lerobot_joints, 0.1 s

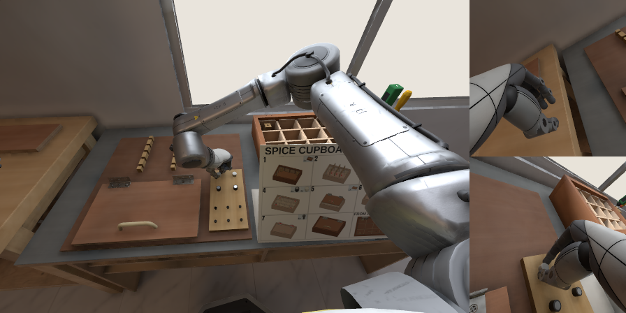R joints 93 28 -99 94 -111 92 -40, 567 -56 45, -1 0 -100, 61 -80 0, 2, tips 16 38 134, 17 64 135, 7 47 77, -11 44 68. L joints 11 79 3 117 66 -77 34, 567 531 222, 0 0 -100, -100 -8 0, 24, tips 15 -30 134, 26 -70 135, 6 -70 136, -11 -44 71. Torso joints 685. Base. Head -13 46. Camera 134 -15 584, 67 -16 -72, -23 -97 0
{"right_j1.pos": 92.7, "right_j2.pos": 28.1, "right_j3.pos": -99.2, "right_j4.pos": 94.0, "right_j5.pos": -110.8, "right_j6.pos": 91.8, "right_j7.pos": -39.7, "right_grip.pos": 2, "right_thumb_x.pos": 16.4, "right_thumb_y.pos": 37.6, "right_thumb_z.pos": 134.2, "right_index_x.pos": 17.4, "right_index_y.pos": 64.3, "right_index_z.pos": 135.2, "right_middle_x.pos": 6.9, "right_middle_y.pos": 47.1, "right_middle_z.pos": 76.6, "right_ring_x.pos": -11.0, "right_ring_y.pos": 43.7, "right_ring_z.pos": 67.8, "left_j1.pos": 11.3, "left_j2.pos": 78.9, "left_j3.pos": 3.1, "left_j4.pos": 116.8, "left_j5.pos": 65.5, "left_j6.pos": -76.6, "left_j7.pos": 34.4, "left_grip.pos": 23, "left_thumb_x.pos": 15.2, "left_thumb_y.pos": -29.9, "left_thumb_z.pos": 133.8, "left_index_x.pos": 26.1, "left_index_y.pos": -70.4, "left_index_z.pos": 135.5, "left_middle_x.pos": 6.5, "left_middle_y.pos": -70.3, "left_middle_z.pos": 135.6, "left_ring_x.pos": -10.6, "left_ring_y.pos": -43.7, "left_ring_z.pos": 71.2, "t1.pos": 684.7, "forward.pos": 0.0, "left.pos": 0.0, "turn_left.pos": 0.0, "pan.pos": -13.1, "tilt.pos": 46.0}

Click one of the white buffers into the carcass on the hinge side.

{"right_j1.pos": 94.5, "right_j2.pos": 30.2, "right_j3.pos": -98.3, "right_j4.pos": 95.0, "right_j5.pos": -109.2, "right_j6.pos": 92.8, "right_j7.pos": -40.6, "right_grip.pos": 0, "right_thumb_x.pos": 17.2, "right_thumb_y.pos": 48.7, "right_thumb_z.pos": 130.7, "right_index_x.pos": 18.4, "right_index_y.pos": 53.3, "right_index_z.pos": 132.2, "right_middle_x.pos": 6.9, "right_middle_y.pos": 47.1, "right_middle_z.pos": 74.3, "right_ring_x.pos": -11.0, "right_ring_y.pos": 43.7, "right_ring_z.pos": 65.4, "left_j1.pos": 11.3, "left_j2.pos": 78.9, "left_j3.pos": 3.2, "left_j4.pos": 116.9, "left_j5.pos": 65.5, "left_j6.pos": -76.7, "left_j7.pos": 34.5, "left_grip.pos": 23, "left_thumb_x.pos": 14.9, "left_thumb_y.pos": -30.1, "left_thumb_z.pos": 133.8, "left_index_x.pos": 26.1, "left_index_y.pos": -70.4, "left_index_z.pos": 135.5, "left_middle_x.pos": 6.4, "left_middle_y.pos": -70.3, "left_middle_z.pos": 135.6, "left_ring_x.pos": -10.6, "left_ring_y.pos": -43.7, "left_ring_z.pos": 71.3, "t1.pos": 684.8, "forward.pos": 0.0, "left.pos": 0.0, "turn_left.pos": 0.0, "pan.pos": -13.0, "tilt.pos": 46.0}
